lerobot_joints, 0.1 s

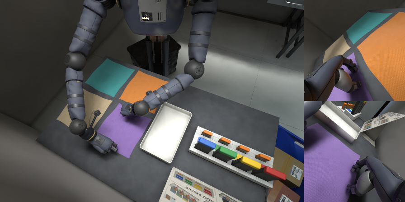R joints 52 28 -64 43 -80 52 109, 631 -219 16, 1 1 -100, 43 90 1, 41, tips 15 15 124, 24 66 126, 6 76 126, -9 40 66, -22 39 59. L joints 45 -1 -69 59 77 -66 -71, 434 -129 16, 0 -1 -100, 43 90 -1, 32, tips 15 -21 125, 24 -67 126, 6 -69 126, -10 -40 66, -21 -39 60. Torso joints 797. Base. Camera 820 72 891, -47 -9 -88, -7 100 -6
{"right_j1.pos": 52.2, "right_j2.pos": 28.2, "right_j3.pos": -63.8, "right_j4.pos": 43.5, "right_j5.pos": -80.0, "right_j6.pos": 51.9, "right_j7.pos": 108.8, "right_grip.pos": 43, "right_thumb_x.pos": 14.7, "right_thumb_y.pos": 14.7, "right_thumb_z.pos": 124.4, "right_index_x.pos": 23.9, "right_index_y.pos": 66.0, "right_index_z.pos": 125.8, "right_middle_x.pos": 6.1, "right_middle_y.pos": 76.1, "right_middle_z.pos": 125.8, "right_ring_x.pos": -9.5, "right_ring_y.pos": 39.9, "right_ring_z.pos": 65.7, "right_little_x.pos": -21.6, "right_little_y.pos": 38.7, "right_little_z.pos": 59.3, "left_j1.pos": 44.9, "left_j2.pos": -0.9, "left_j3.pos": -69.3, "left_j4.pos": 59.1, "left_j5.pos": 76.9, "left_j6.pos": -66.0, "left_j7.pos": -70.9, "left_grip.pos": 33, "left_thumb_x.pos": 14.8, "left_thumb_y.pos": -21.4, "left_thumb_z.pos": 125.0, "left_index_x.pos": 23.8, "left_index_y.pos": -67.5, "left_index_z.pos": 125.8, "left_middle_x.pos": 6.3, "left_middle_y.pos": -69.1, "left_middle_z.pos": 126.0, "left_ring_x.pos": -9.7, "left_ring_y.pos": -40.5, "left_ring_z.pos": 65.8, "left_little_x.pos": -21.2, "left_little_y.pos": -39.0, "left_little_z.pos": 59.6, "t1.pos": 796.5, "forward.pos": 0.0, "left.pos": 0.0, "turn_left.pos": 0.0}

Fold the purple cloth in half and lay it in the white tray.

{"right_j1.pos": 52.1, "right_j2.pos": 28.0, "right_j3.pos": -63.8, "right_j4.pos": 42.7, "right_j5.pos": -80.0, "right_j6.pos": 52.1, "right_j7.pos": 108.4, "right_grip.pos": 40, "right_thumb_x.pos": 15.2, "right_thumb_y.pos": 14.6, "right_thumb_z.pos": 124.5, "right_index_x.pos": 23.9, "right_index_y.pos": 59.5, "right_index_z.pos": 125.8, "right_middle_x.pos": 6.1, "right_middle_y.pos": 75.5, "right_middle_z.pos": 125.8, "right_ring_x.pos": -9.5, "right_ring_y.pos": 40.0, "right_ring_z.pos": 66.4, "right_little_x.pos": -21.3, "right_little_y.pos": 38.7, "right_little_z.pos": 60.0, "left_j1.pos": 44.9, "left_j2.pos": -1.0, "left_j3.pos": -69.3, "left_j4.pos": 58.5, "left_j5.pos": 76.9, "left_j6.pos": -66.1, "left_j7.pos": -71.2, "left_grip.pos": 20, "left_thumb_x.pos": 14.8, "left_thumb_y.pos": -28.4, "left_thumb_z.pos": 124.4, "left_index_x.pos": 23.8, "left_index_y.pos": -60.9, "left_index_z.pos": 125.2, "left_middle_x.pos": 6.3, "left_middle_y.pos": -62.6, "left_middle_z.pos": 125.0, "left_ring_x.pos": -9.8, "left_ring_y.pos": -40.5, "left_ring_z.pos": 65.8, "left_little_x.pos": -20.6, "left_little_y.pos": -39.1, "left_little_z.pos": 59.7, "t1.pos": 796.2, "forward.pos": 0.0, "left.pos": 0.0, "turn_left.pos": 0.0}
